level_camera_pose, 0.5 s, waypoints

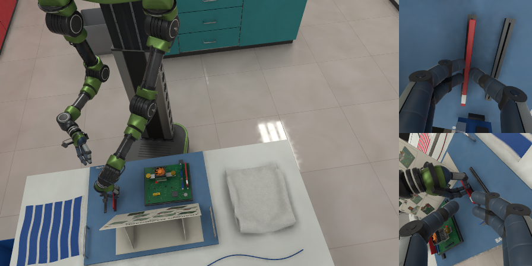R -591 1302 720, 33 61 -72, -67 69 27, 16, tips 0 -17 145, 12 16 147, -12 16 147. L -483 1442 596, 11 99 1, -98 11 -14, 4, tips 0 13 146, 12 -9 147, -12 -8 147. Base. Camera 2247, -2 83 56, 100 3 0
R352826430533561428433569527016t500500500i500500500m500500500 L379861399511599501402511486004t500500500i500500500m500500500 B500500500

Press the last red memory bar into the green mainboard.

R352826430533561428432568527016m500500499 L379849399508598482400507495000t500470483i500522488m500521488
